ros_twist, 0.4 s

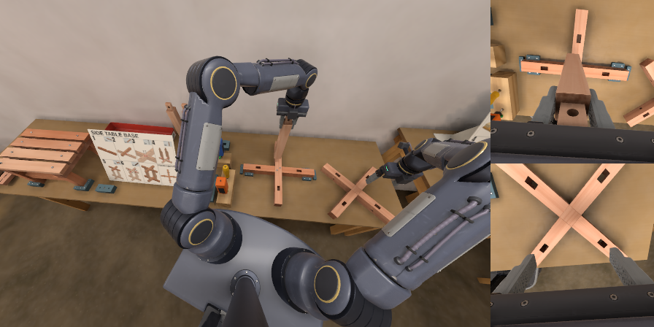R 533 -396 214, 0 0 -100, 32 -95 0, 100. L 564 61 334, 0 0 -100, 31 -95 0, 38. Base. Camera 36 26 856, 47 20 -86, 40 -92 0

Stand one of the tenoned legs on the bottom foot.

right_twist: {linear: {x: 0.000, y: -0.001, z: 0.000}, angular: {x: 0.00, y: 0.00, z: 0.00}}
right_gripper: {position: 0.100}
left_twist: {linear: {x: -0.017, y: -0.241, z: -0.003}, angular: {x: 0.00, y: 0.00, z: 0.00}}
left_gripper: {position: 0.000}
cmd_vel: {linear: {x: 0.000, y: 0.000}, angular: {z: 0.000}}
